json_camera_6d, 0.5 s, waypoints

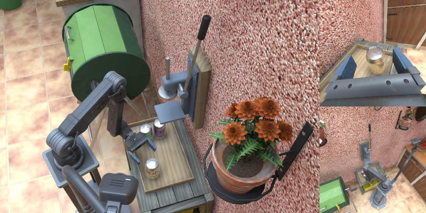R -66 231 1623, 67 70 -25, -73 55 -41, 94. Camera 1593, -2 -58 -81
{"arm": {"position": [-0.066, 0.231, 1.623], "rotation": [0.149, -0.457, -0.877, -0.726, 0.551, -0.411], "gripper": 0.094}}

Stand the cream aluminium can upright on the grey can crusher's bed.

{"arm": {"position": [-0.032, 0.298, 1.645], "rotation": [0.097, -0.469, -0.878, -0.739, 0.557, -0.379], "gripper": 0.094}}
